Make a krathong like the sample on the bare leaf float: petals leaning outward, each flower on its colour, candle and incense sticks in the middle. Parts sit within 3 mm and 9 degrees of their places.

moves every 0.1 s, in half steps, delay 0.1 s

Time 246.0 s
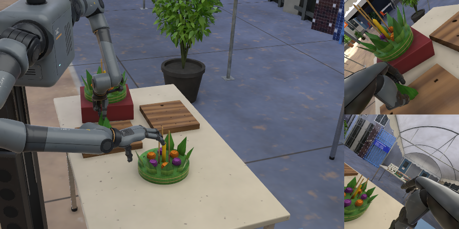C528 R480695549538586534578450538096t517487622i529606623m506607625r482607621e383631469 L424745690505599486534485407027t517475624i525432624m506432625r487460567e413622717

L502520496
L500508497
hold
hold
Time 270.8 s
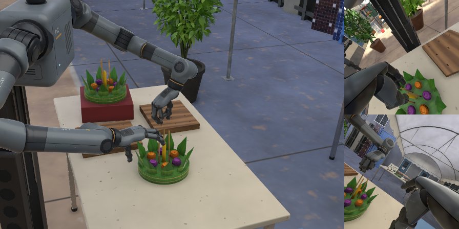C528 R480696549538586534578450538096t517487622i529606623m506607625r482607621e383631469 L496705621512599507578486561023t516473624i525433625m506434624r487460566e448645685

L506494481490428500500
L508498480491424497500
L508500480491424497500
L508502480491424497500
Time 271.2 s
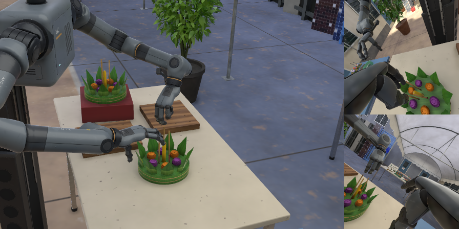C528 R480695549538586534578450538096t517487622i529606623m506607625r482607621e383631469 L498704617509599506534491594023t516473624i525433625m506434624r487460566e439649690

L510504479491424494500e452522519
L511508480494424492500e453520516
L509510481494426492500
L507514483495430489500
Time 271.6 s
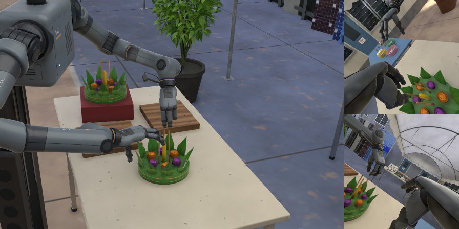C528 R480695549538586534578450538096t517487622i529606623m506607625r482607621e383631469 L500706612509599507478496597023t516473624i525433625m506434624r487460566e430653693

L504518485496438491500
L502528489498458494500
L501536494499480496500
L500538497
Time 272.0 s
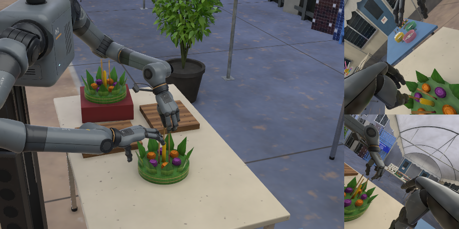C528 R480695549539586534578450538096t517487622i529606623m506607625r482607621e383631469 L500711610512599508447499585023t516473624i525433625m506434624r487460566e425657692

L500532500
L498520501500500500500
hold
L500500500
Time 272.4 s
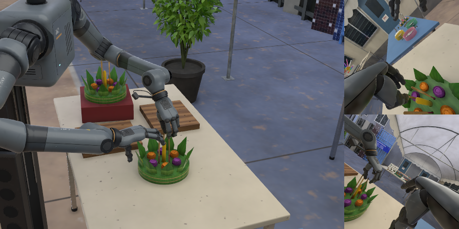C528 R480695549538586534578450538096t517487622i529606623m506607625r482607621e383631469 L500716610512599508447499585023t516473624i525433625m506434624r487460566e424658691

hold
hold
L506500498
L510500498
L510500498
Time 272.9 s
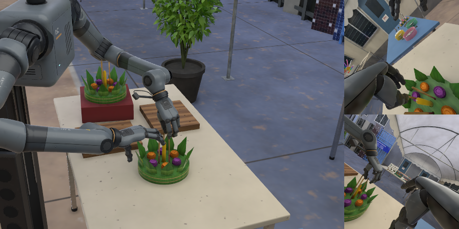C528 R480695549538586534578450538096t517487622i529606623m506607625r482607621e383631469 L501716610512599508447499585023t516473624i525433625m506434624r487460566e425659690

L509498496
L509498496
L508498497
L503500498
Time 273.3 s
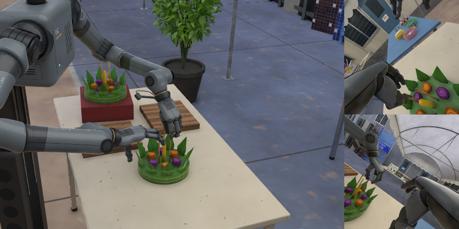C528 R480696549538586534578450538096t517487622i529606623m506607625r482607621e383631469 L503715609512599508447499585023t516473624i525433625m506434624r487460566e426659689

L502500499
hold
hold
hold
L497490500
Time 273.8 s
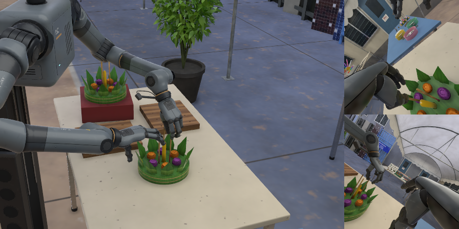C528 R480696549538586534578450538096t517487622i529606623m506607625r482607621e383631469 L504716609512599508447499585023t516473624i525433625m506434624r487460566e427659689

L496478501
L493468500
L490462500501502502500
L493466500500514507500
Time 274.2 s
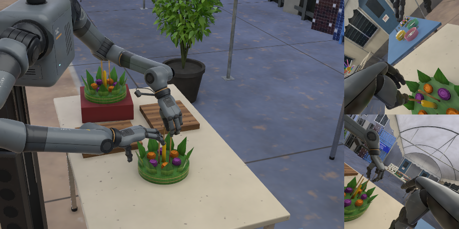C528 R480696549538586534578450538096t517487622i529606623m506607625r482607621e383631469 L503710609512599508447499585023t516473624i525433625m506434624r487460566e427657691

L497474500502526513500
L500478500503536518500
L503476500504540519500
L506480498503532515500
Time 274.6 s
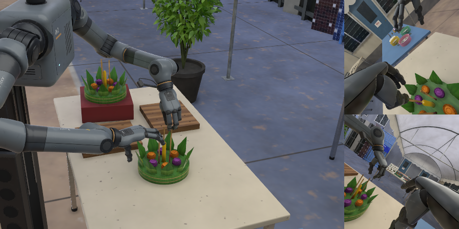C528 R480695549539586534578450538096t517487622i529606623m506607625r482607621e383631469 L501704609504600508466493594023t516473624i525433625m506434624r487460566e434653690

L506484498502518510500
L503492500502508506500
hold
hold
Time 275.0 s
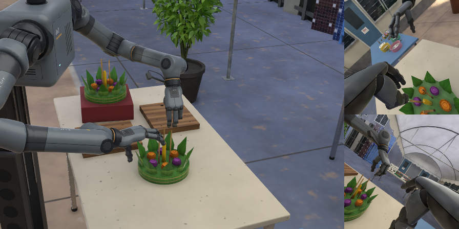C528 R480696549538586534578450538096t517487622i529606623m506607625r482607621e383631469 L502702609498599510479490597023t516473624i525433625m506434624r487460566e438652688

hold
L501502504497508500500
L504504509493520500500
L505508514488538504500
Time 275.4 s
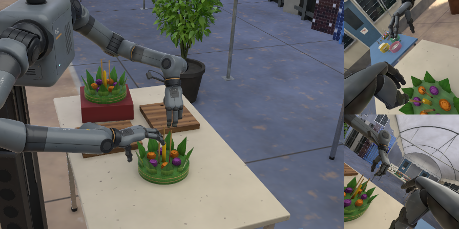C528 R480696549538586534578450538096t517487622i529606623m506607625r482607621e383631469 L502702609499600509484491598023t516473624i525433625m506434624r487460566e438652688

L506512515483554504500
L506516513481564508500
L508518511481568511500
L506518505484564511500
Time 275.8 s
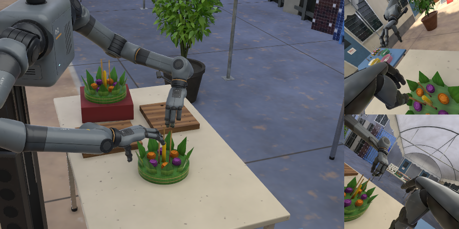C528 R480695549539586534578450538096t517487622i529606623m506607625r482607621e383631469 L503705612495600497525504597023t516473624i525433625m506434624r487460566e445652680

L506518501486556512500
L503524500493536507500
L501530502497516502500
L498534504500506500500
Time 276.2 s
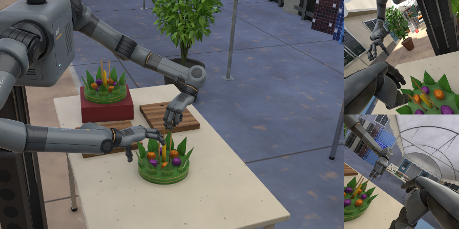C528 R480696549538586534578450538096t517487622i529606623m506607625r482607621e383631469 L504710612486599492555515582023t516473624i525433625m506434624r487460566e453650670

L497530502
L500518500
hold
hold
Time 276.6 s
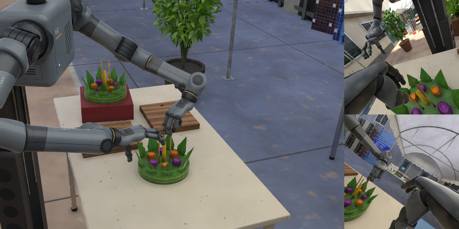C528 R480695549538586534578450538096t517487622i529606623m506607625r482607621e383631469 L504715613485599492556515581023t516473624i525433625m506434624r487460566e453651668

hold
L499500498
L497500495
L495500493
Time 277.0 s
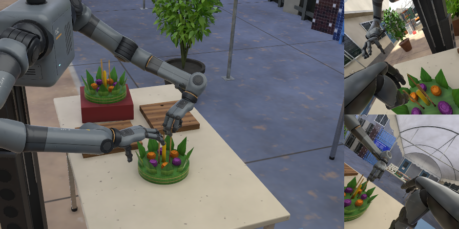C528 R480695549538586534578450538096t517487622i529606623m506607625r482607621e383631469 L504715612485599492556515581023t516473624i525433625m506434624r487460566e453651668

L494498492
L493498493
L493500493
L494500495
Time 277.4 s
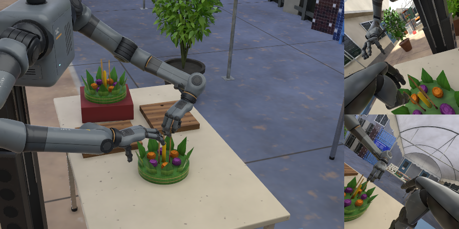C528 R480696549538586534578450538096t517487622i529606623m506607625r482607621e383631469 L503714611486599492556515581023t516473624i525433625m506434624r487460566e452652669

L495500496
hold
hold
hold
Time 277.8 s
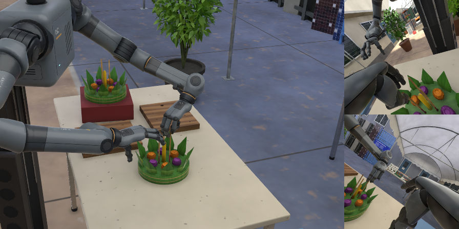C528 R480696549538586534578450538096t517487622i529606623m506607625r482607621e383631469 L502715610485599492556515581023t516473624i525433625m506434624r487460566e452652669

L501486502
L502470506
L505456514500498500500
L504452524503494498500
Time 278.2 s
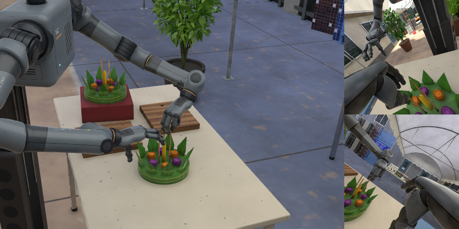C528 R480696549538586534578450538096t517487622i529606623m506607625r482607621e383631469 L502709611486599492556515582023t516473624i525433625m506434624r487460566e452651672

L501458543512482489500
L497468566522468482500e453492579
L494470585531454481500
L493474595538446481500
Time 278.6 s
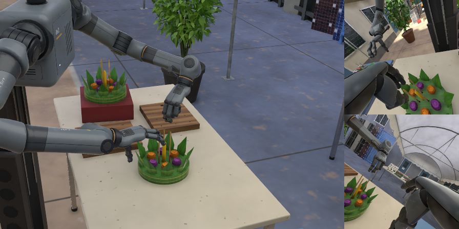C528 R480696549538586534578450538096t517487622i529606623m506607625r482607621e383631469 L503701625497600506537496593023t516473624i525433625m506434624r487460567e444648688

L494480589537450484500
L497484576531460488500
L502488555520476493500
L502494538510488498500
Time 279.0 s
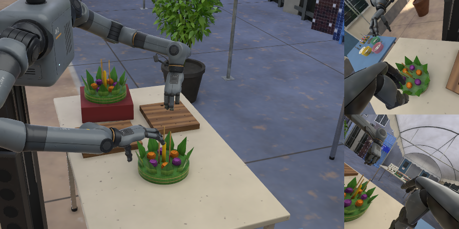C528 R480695549539586534578450538096t517487622i529606623m506607625r482607621e384631469 L502697642502596528507472596023t516473624i525433625m506434624r487460566e436640700

L501498519
hold
L498500501
hold
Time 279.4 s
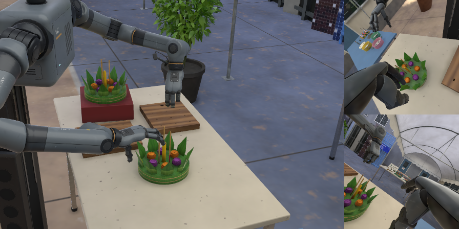C528 R480695549538586534578450538096t517487622i529606623m506607625r482607621e383631469 L502697645502596529505470595023t516473624i525433625m506434624r487460566e435639701

L500500500
hold
hold
hold
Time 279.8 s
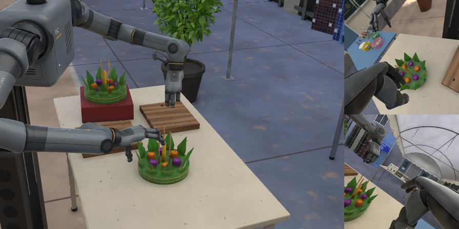C528 R480696549538586534578450538096t517487622i529606623m506607625r482607621e383631469 L502697645502596530505470595023t516473624i525433625m506434624r487460567e435639701

hold
hold
hold
hold
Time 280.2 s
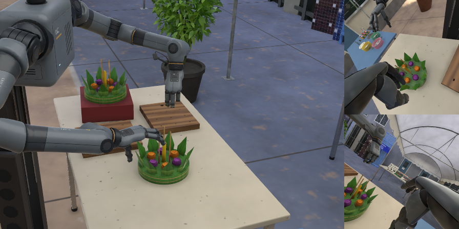C528 R480696549538586534578450538096t517487622i529606623m506607625r482607621e383631469 L502697645502596529505470595023t516473624i525433625m506434624r487460566e435639701

done
